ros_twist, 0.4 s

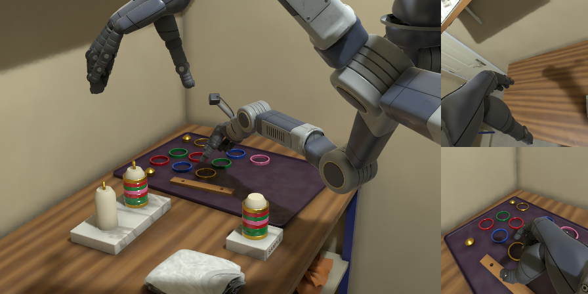R 445 -718 99, 62 -8 -78, -12 -99 0, 44, tips 15 6 124, 15 87 125, 6 43 74, -10 40 66, -21 39 59. L 512 -39 508, 0 0 -100, -100 0 0, 96, tips 15 12 123, 21 -106 124, 4 -106 125, -13 -107 122, -28 -104 102. Base. Camera 418 681 721, -1 -92 -40, -100 1 -1

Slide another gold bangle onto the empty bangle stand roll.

right_twist: {linear: {x: -0.103, y: -0.058, z: -0.049}, angular: {x: 0.01, y: 0.00, z: -0.11}}
right_gripper: {position: 0.044}
right_thumb: {thumb_x: 0.000, thumb_y: 0.000, thumb_z: 0.000}
right_index: {index_x: 0.000, index_y: 0.000, index_z: 0.000}
right_middle: {middle_x: 0.000, middle_y: 0.000, middle_z: 0.000}
right_ring: {ring_x: 0.000, ring_y: 0.000, ring_z: 0.000}
right_little: {little_x: 0.000, little_y: 0.000, little_z: 0.000}
left_twist: {linear: {x: 0.000, y: 0.000, z: 0.000}, angular: {x: 0.00, y: 0.00, z: 0.00}}
left_gripper: {position: 0.096}
left_thumb: {thumb_x: 0.000, thumb_y: 0.000, thumb_z: 0.000}
left_index: {index_x: 0.000, index_y: 0.000, index_z: 0.000}
left_middle: {middle_x: 0.000, middle_y: 0.000, middle_z: 0.000}
left_ring: {ring_x: 0.000, ring_y: 0.000, ring_z: 0.000}
left_little: {little_x: 0.000, little_y: 0.000, little_z: 0.000}
cmd_vel: {linear: {x: 0.000, y: 0.000}, angular: {z: 0.000}}
